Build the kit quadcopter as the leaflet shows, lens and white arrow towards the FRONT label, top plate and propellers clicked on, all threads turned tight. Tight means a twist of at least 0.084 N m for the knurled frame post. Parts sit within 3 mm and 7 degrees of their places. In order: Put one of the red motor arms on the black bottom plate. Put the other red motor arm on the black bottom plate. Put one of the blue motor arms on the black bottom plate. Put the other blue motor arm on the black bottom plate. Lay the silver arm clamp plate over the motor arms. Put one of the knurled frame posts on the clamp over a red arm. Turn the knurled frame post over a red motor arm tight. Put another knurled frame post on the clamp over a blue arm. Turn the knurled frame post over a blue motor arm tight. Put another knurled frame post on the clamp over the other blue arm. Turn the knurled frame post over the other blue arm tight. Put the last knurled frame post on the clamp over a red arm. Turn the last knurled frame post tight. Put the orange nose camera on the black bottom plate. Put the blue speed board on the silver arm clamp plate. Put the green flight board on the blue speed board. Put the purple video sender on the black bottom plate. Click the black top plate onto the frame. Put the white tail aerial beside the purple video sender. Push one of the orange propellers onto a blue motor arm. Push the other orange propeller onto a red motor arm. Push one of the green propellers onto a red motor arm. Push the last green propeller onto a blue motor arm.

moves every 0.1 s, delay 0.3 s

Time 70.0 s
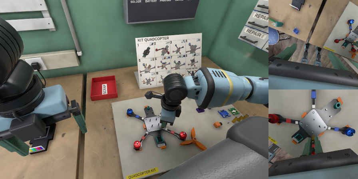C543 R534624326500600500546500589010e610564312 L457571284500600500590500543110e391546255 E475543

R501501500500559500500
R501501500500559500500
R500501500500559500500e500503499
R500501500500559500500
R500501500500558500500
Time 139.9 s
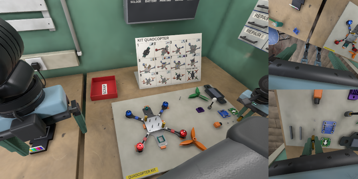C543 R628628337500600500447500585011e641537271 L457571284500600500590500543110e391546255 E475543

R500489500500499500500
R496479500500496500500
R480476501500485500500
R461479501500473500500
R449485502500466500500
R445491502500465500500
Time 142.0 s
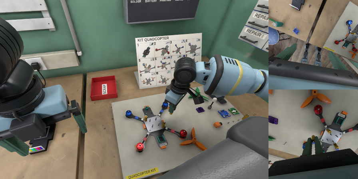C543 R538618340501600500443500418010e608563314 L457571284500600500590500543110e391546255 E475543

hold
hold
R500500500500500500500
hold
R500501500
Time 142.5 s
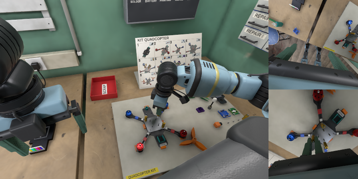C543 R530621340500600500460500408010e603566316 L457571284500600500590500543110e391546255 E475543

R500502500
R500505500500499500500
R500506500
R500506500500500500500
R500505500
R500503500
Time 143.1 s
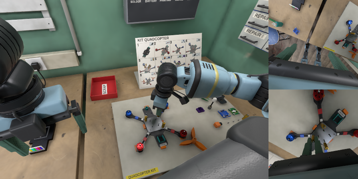C543 R530623340500600500461500408010e603566316 L457571284500600500590500543110e391546255 E475543

hold
hold
R500501500500523500500e500499500
R500501500500546500500
R500501500500555500500
R500501500500555500500
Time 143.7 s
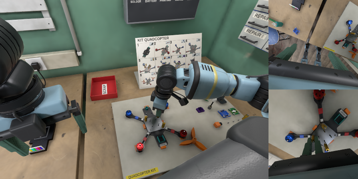C543 R530624340500600500449500414010e603567316 L457571284500600500590500543110e391546255 E475543

R500501500500556500500
R500501500500556500500
R500501500500556500500e501503499
R500501500500556500500
R500501500500556500500
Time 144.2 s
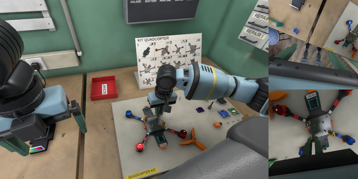C543 R530625340501600500400501498010e603569315 L457571284500600500590500543110e391546255 E475543

R500501500500556500500
R500501500500556500500
R500501500500556500500e501503499
R500501500500556500500
R500501500500556500500
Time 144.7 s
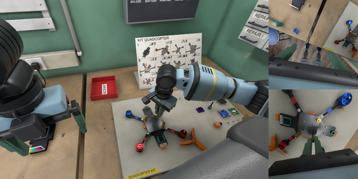C543 R530624340500600500447500585010e602572314 L457571284500600500590500543110e391546255 E475543

R500501500501556500500
R500501500500556500500
R500501500500555500500
R500501500500555500500e500504498
R500501500500556500500
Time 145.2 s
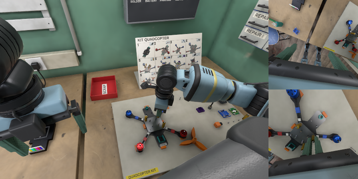C543 R530624340500600500546500589010e602574313 L457571283500600500590500543110e391546255 E475543

R500501500500556500500
R501501500500556500500
R501501500500556500500
R500501500500555500500
R500501500500555500500e499506497
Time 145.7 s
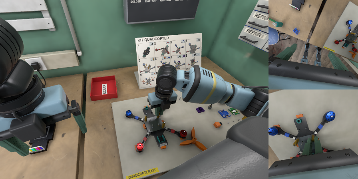C543 R530624340500600500600500506010e602578312 L457571284500600500590500543110e391546255 E475543

R501501500500555500500
R501501500500556500500
R501501500500556500500
R501501500500552500510
R501501500500532500508
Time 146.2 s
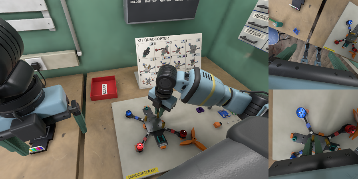C543 R530625340500600500548500412010e600582311 L457571284500600500590500543110e391546255 E475543

R500501500501512500500
R499500500
R499500500500496500500
R500499500500475500500e502492504
R500500500500454500500
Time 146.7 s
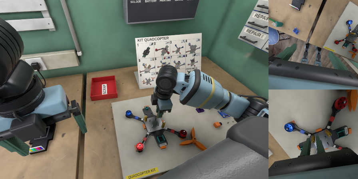C543 R530625340500600501510501401018e599585309 L456571284500600500590500543110e391546255 E475543

R500500500500444500500
R500500500500442500500
R500500500500442500500
R500500500500442499500
R500500500500442499500
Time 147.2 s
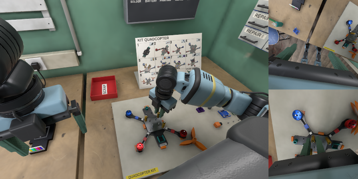C543 R530625340500600501577500436018e601581311 L457571284500600500590500543110e391546255 E475543

R500499500500442500500e503489504
R501499500499442500500
R500500500499442500500
R500500501500442500500
R500500500500441500500
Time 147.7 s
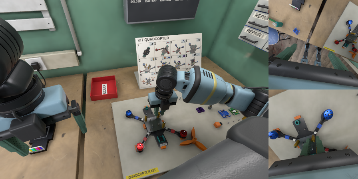C543 R530624340500600500592500538018e602576313 L457571283500600500590500543110e391546255 E475543

R500500500500441500500
R500500500500442500500
R500500500500442500500e501491503
R500500500500442500500
R500500500501442500500
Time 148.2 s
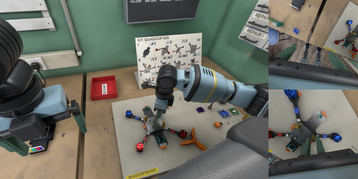C543 R530625340500600500510500600018e603573314 L457571283500600500590500543110e391546255 E475543

R500500500500442500500
R500500500500442500500
R500500500500442500500
R500500500500442500500
R500499500500442500500e500492502
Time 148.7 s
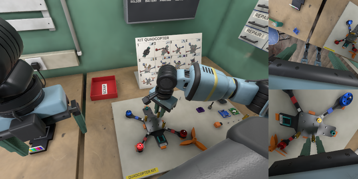C543 R530625340500600500417500555018e603570315 L457571283500600500590500543110e391546255 E475543

R500500500501442500500
R500500500501442500500
R500500500500442500500
R500499500500446500481
R500500500500466500500
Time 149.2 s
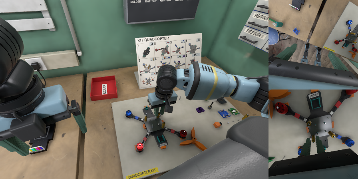C543 R530625340500600501412500453018e603568315 L457571284500600500590500543110e391546255 E475543

R500500500500487500500
hold
hold
hold
R500500500500524500500
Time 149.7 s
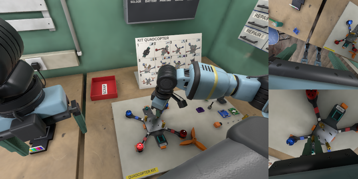C543 R530625340500600500447500415010e603567316 L457571284500600500590500543110e391546255 E475543

R500500500500548500500
R500500500500558500500e499502500
R500500501500558500500
R500500501500558500500
R500500501500558500500
R500500501500558500500
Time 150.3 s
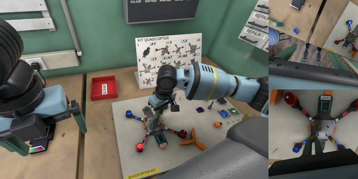C543 R530625340500600500406500466010e603568315 L457571284500600500590500543110e391546255 E475543

R501500501500558500500
R501500501500559501500e501502499
R501500501500559500500
R501500500500558500500
R501500500500558500500
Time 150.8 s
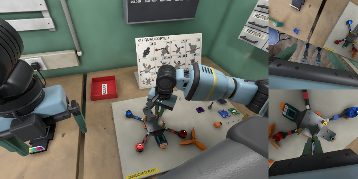C543 R530625340500600500425500567010e603571315 L457571284500600500590500543110e391546255 E475543

R501500500500558500500
R500500500500558500500
R500500500500558500500e499504498
R500500500500558500500
R500500500500559500500
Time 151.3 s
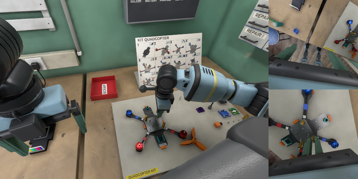C543 R530625340500600500524500597010e603574313 L457571283500600500590500543110e391546255 E475543

R500500500500559500500
R500500500500558500500
R500500500500558500500e499505498
R500500500500558500500
R500500499500558500500
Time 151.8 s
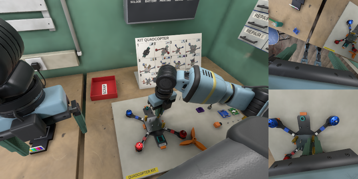C543 R530625340500600500597500524010e602578312 L457571284500600500590500543110e391546255 E475543

R499500500500558500500
R499500500500558500500
R500500500500558500500e498508498
R500500500501554500510
R500500500501535500508
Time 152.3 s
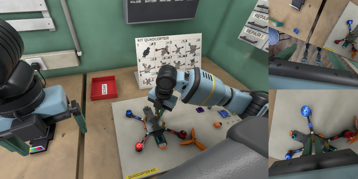C543 R530625340500600500567500426010e600582311 L456571284500600500590500543110e391546255 E475543

hold
hold
R500501500500496500500
R500501500500476500500
R500500500500454500500
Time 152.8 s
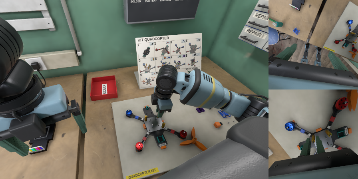C543 R530625340500600501510501401018e600584310 L457571283500600500590500543110e391546255 E475543

R500499500500444500500
R500499500500442500500e503488504
R500500500500442500500
R500500500500442499500
R500501500500442499500
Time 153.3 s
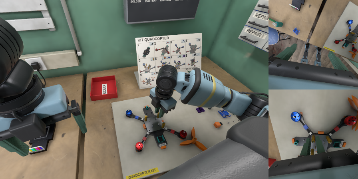C543 R530625340500600501570500428018e601581311 L457571283500600500590500543110e391546255 E475543

R500500500500442500500
R500500500499442500500
R500499500500441500500
R500500500500441500500e502490504
R500500500500442499500
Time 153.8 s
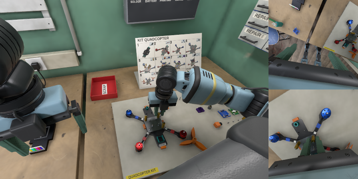C543 R530625340500600501596500527018e602577312 L457571284500600500590500543110e391546255 E475543

R500500500500442499500
R500499500500442500500
R500500500500442500500
R500500500500442500500
R500500500500442500500
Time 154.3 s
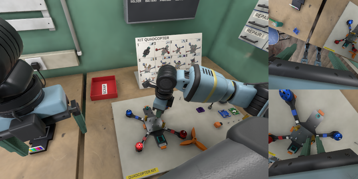C543 R530625340501600500520500598018e603573314 L457571283500600500590500543110e391546255 E475543

R500500500500442500500e501492502
R500500500500442500500
R500499501500442500500
R500500500500442500500
R500500500500442500500
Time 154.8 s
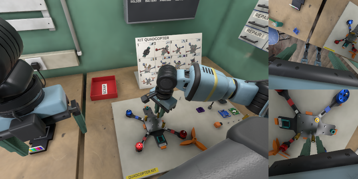C543 R530625340500600500423500564018e603570315 L457571283500600500590500543110e391546255 E475543

R500500500500442500500
R500500500500442500500
R500500500500442500500e500493502
R500500500500445500481
R500500500500465500500
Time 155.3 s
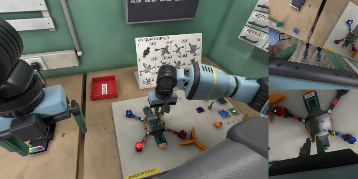C543 R530625340500600500407500463018e603568315 L457571283500600500590500543110e391546255 E475543

hold
hold
hold
hold
R500500500500524500500
